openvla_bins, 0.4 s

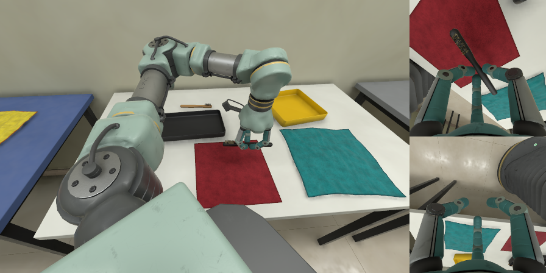R 497 235 259, 0 69 73, -96 -21 20, 40, tips 0 -28 147, 24 14 146, -24 14 146. L 139 24 526, 1 69 72, 2 -72 69, 13, tips 0 18 146, 10 -8 143, -9 -8 143. Base. Head 52 46. Camera 502, 0 -69 -72

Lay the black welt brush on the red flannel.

128 128 128 128 128 128 72 128 128 128 128 128 128 128 128 128 128 128 128 128 128 128 0 128 128 128 128 128 128 128 128 128 114 128 142 128 128
